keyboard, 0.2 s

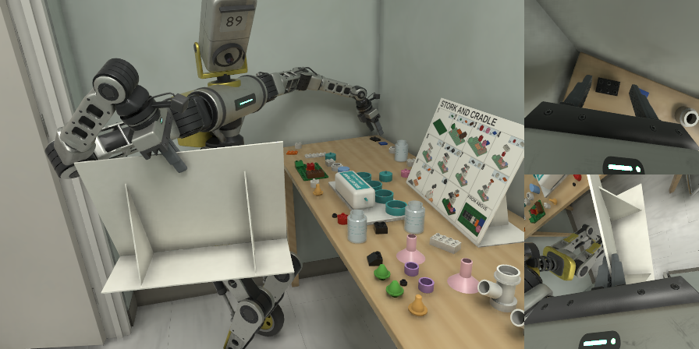R -191 251 752, 32 88 34, 5 34 -94, 3. L 492 504 1770, 43 89 14, 30 0 -95, 68. Base. Camera 552, -3 36 93, 100 9 0

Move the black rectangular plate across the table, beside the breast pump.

R> x2 L> a1 f14 w2
